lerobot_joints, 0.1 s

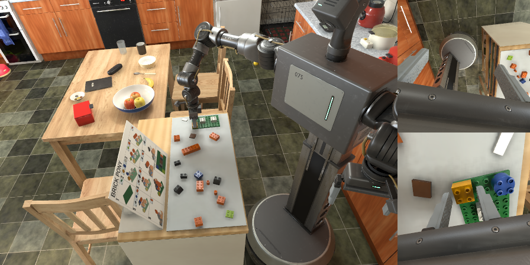R joints 78 84 -122 104 -47 -11 -44, 293 -573 45, 1 0 -100, -49 -87 0, 41. L joints 153 51 -121 135 -80 41 -153, 351 339 462, 0 0 -100, 64 -77 0, 110. Torso joints 884. Base. Camera 831 449 1078, -34 -63 -69, -84 54 -8
{"right_j1.pos": 78.3, "right_j2.pos": 84.0, "right_j3.pos": -121.9, "right_j4.pos": 104.3, "right_j5.pos": -47.3, "right_j6.pos": -11.4, "right_j7.pos": -44.3, "right_grip.pos": 38, "left_j1.pos": 152.9, "left_j2.pos": 51.4, "left_j3.pos": -120.7, "left_j4.pos": 135.1, "left_j5.pos": -79.6, "left_j6.pos": 40.8, "left_j7.pos": -153.4, "left_grip.pos": 100, "t1.pos": 884.0, "forward.pos": 0.0, "left.pos": 0.0, "turn_left.pos": 0.0}

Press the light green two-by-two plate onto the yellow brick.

{"right_j1.pos": 80.8, "right_j2.pos": 84.8, "right_j3.pos": -119.5, "right_j4.pos": 108.4, "right_j5.pos": -52.8, "right_j6.pos": -12.2, "right_j7.pos": -40.4, "right_grip.pos": 38, "left_j1.pos": 152.8, "left_j2.pos": 51.4, "left_j3.pos": -120.8, "left_j4.pos": 135.0, "left_j5.pos": -79.6, "left_j6.pos": 40.7, "left_j7.pos": -153.5, "left_grip.pos": 100, "t1.pos": 884.0, "forward.pos": 0.0, "left.pos": 0.0, "turn_left.pos": 0.0}
